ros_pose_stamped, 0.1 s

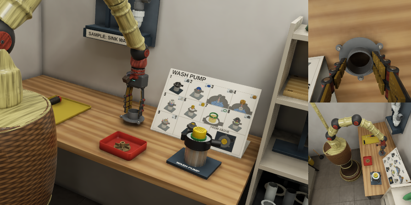R 687 -160 68, 0 0 -100, 18 98 0, 56. Base. Camera -635 -738 666, 88 32 -36, 38 -92 11
pose: {position: {x: 0.6867, y: -0.1595, z: 0.0677}, orientation: {x: -0.088, y: -0.996, z: 0.000, w: 0.001}}
gripper: {position: 0.0563}
base: {forward: 0.0000, left: 0.0000, turn_left: 0.000}

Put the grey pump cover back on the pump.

pose: {position: {x: 0.6560, y: -0.1666, z: 0.0898}, orientation: {x: -0.089, y: -0.996, z: 0.000, w: 0.003}}
gripper: {position: 0.0531}
